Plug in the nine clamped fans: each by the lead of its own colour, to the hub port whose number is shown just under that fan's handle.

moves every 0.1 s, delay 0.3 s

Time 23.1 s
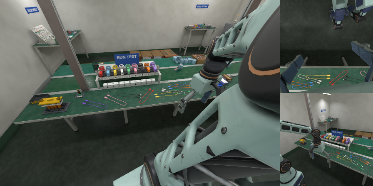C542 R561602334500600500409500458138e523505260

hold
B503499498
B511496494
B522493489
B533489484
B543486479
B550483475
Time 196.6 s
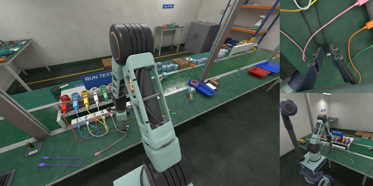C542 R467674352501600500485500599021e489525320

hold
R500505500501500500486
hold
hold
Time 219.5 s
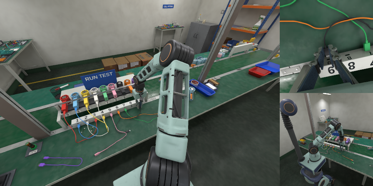C542 R495672396500600502409501459015e527541340

R498500505
R498500505
R497500506
R496500507
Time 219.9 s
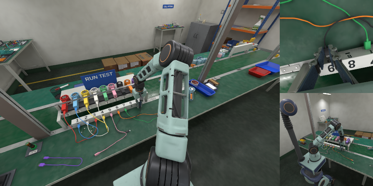C542 R495672397500600503409501458015e526541340

R496500509
R496500511
R495500512
R494500513
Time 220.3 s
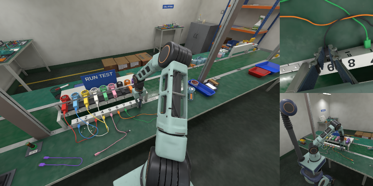C542 R494672398501600501409501458015e526543342

R494500515
R494500514
R493500516
R500501501500500500500
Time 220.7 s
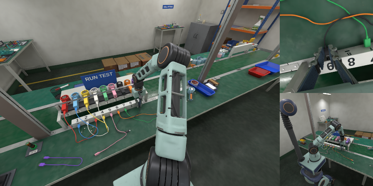C542 R493672400501600500409501458015e525544343

hold
hold
hold
hold
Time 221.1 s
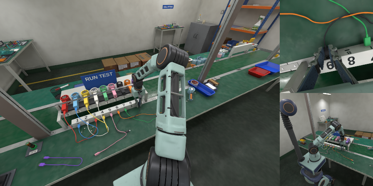C542 R493672400502600499409501458015e525545343

hold
R500501500501500500512
hold
hold
R500500500
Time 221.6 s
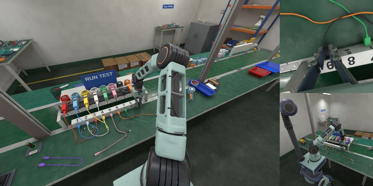C542 R494672400501600499409501458015e525544343

R500498499
R500495498
R497490495500499500500
R493484491500498500500
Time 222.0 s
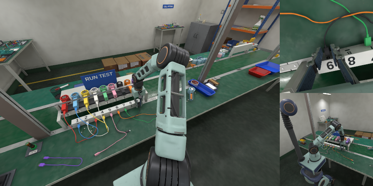C542 R494672400501600500409501458027e525544342

R484477483500496500500
R473473476499493500500
R463470470499491500500
R458469467500490500500e486477480
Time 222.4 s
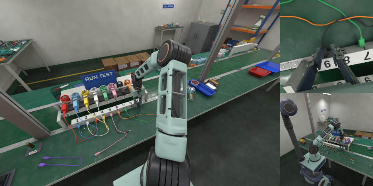C542 R491667397501600500410501456027e524541340

R456469466500490500500
R456470466499490500500
R455470466499490500500
R455471465499490500500
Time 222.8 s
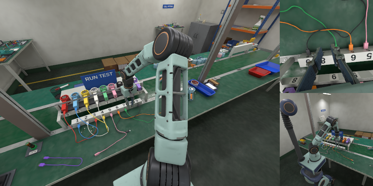C542 R475654384501600501417501445027e519530332

R454475465499489501500
R452480464499489501500e484494490
R452487463500490500500e482499495
R451495463500490500500
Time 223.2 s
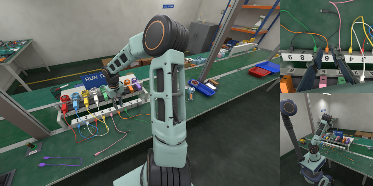C542 R456641369501600501426501433027e511523323

R448499461499489500500
R448501462499490501500
R449502461500490501500
R449502461500489501500
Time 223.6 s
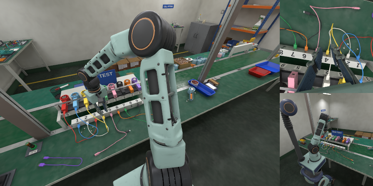C542 R434636353501600501438502422027e503521319

R450502462500490501500e467514503
R450502462499490501500
R448502460499489501500
R449502461500489500500
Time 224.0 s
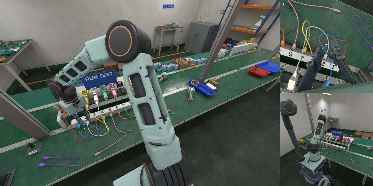C542 R412637336501600501451501413027e489525320

R448502460500490500500
R449503462500490501500
R451506463500490501500e460526488
R454512464500490501500e461530487
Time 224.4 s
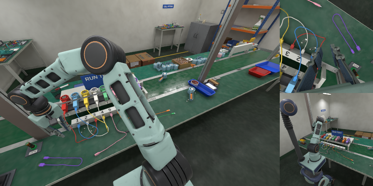C542 R389637319501600500466501406027e472533319

R457522467500489501500
R461533471500489502500
R467539476500490502500
R472540480500492501500
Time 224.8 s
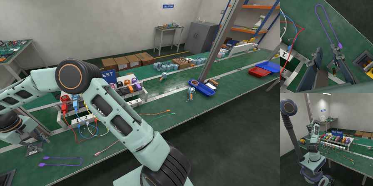C542 R368642304501600500480501402027e453545313

R480533486500494501500
R487523491500495501500
R493512496
R497505499
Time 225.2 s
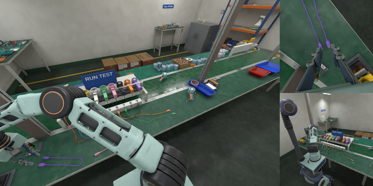C542 R355658293501600500494500400027e438561305

hold
R500499501500500501500
hold
R500500500
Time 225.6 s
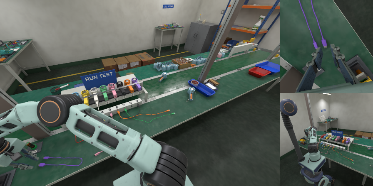C542 R352663292501600500497500400027e435567302

R501504500
R502509501500499500500
R504516503
R506524504500499500500
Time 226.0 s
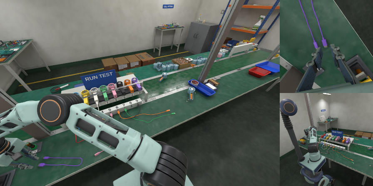C542 R352662292500600500497500400027e435566303

R506526503e500511508
R504522502499499500500
R503515501
R501509500
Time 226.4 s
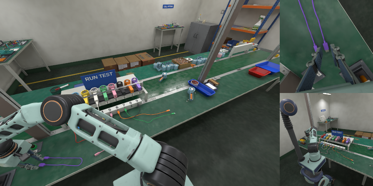C542 R354671293500600501499501400027e435568304

R500505500
hold
hold
R500499499500500500480
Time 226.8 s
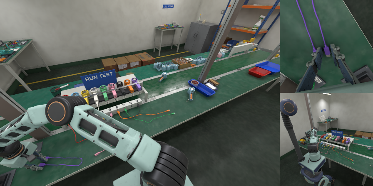C542 R355677293500600500499500400027e435572306

hold
hold
hold
hold
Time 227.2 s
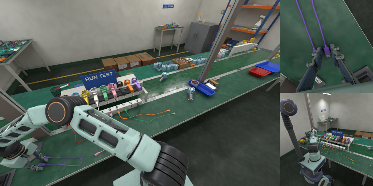C542 R355677293500600500499500400022e434573306

hold
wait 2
R500497500
R500493500
R504485501500501500500
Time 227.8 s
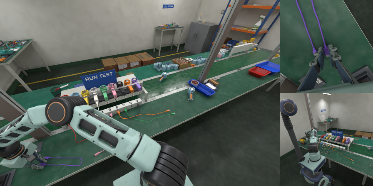C542 R355677293500600500499500400015e434572306

R510477501500503500500
R516466501500505500500
R522460501500507500500
R528460502500509500500
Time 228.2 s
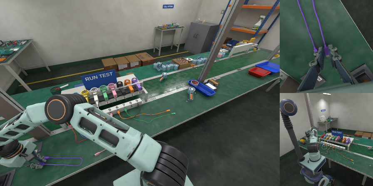C542 R356672293500600500498500400015e436570306

R533465503500510499500
R536481504500510499500e527470509
R540498504500509499500
R544514506499509499500
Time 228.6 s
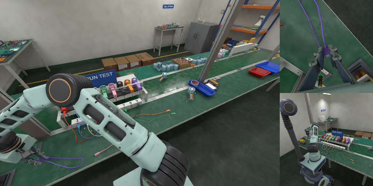C542 R366656294498600500487500401015e445553309

R546522508499510499500
R548521512500510499500
R549513516500510500500
R551505520500510500500e532479506
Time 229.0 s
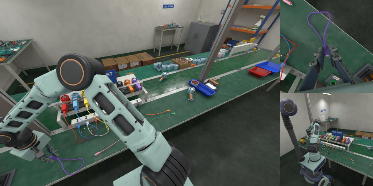C542 R384656296499600500473500404015e456541313

R553500524500510499500e535479506
R552497524500510499500e536479503
R552497524500510499500
R553497525500510499500
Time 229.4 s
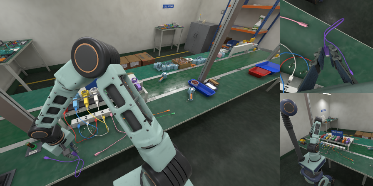C542 R406661303498600501459500409015e468532315

R552497525500509500500
R552497524500509500500
R552497524500510499500
R551496525500510499500
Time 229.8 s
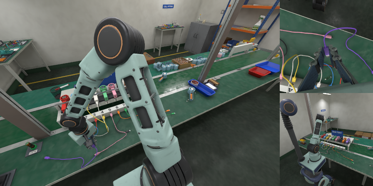C542 R429660314498600501445499416015e484523314

R548494527501510499500
R543489530501510499500e532491492
R536487533500510499500e530494494
R530489540500510500500e524499500
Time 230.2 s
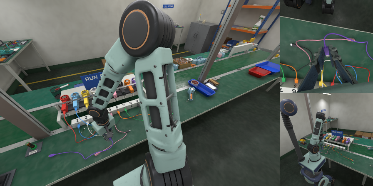C542 R452658324498600501434499425015e499517311

R524494545500509500500
R523503549501510499500
R523511550501510499500
R522514551501510500500
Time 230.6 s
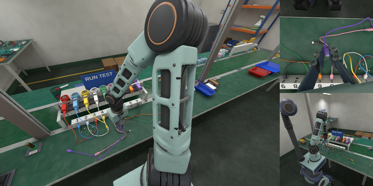C542 R466654340498600501423499436015e512514309

R523515551501510500500
R521517550501509500500
R518518548501508500500
R511519544501506500500e505525527
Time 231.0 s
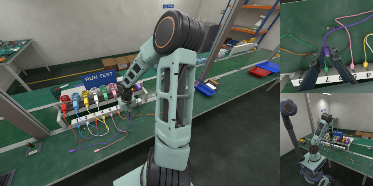C542 R476658361498600501414499448015e517520319

R505520539502504500500e502526526
R499518531
R496514522501501500500
R495509513
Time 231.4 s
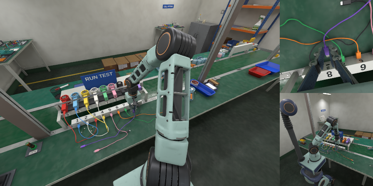C542 R483666381498600501409499458015e521531331

R496504507
hold
hold
hold
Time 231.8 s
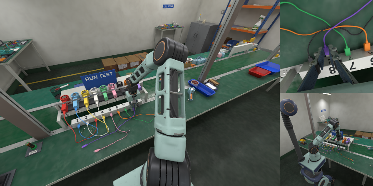C542 R482672389498600502409499459015e520539339

R499500501
R498501503500500499500
R497501504
R497501504
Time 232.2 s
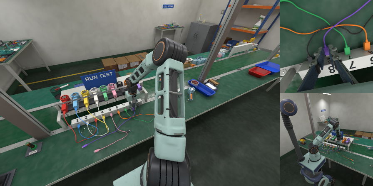C542 R482672390498600502409499459015e520539339

R497500505
R497500505
R497500506
R497500507
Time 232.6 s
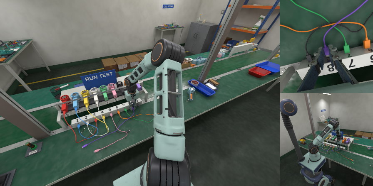C542 R481672392499600502409500459015e519540340

R496500509
R495500510
R495500511502500501500
R494500513
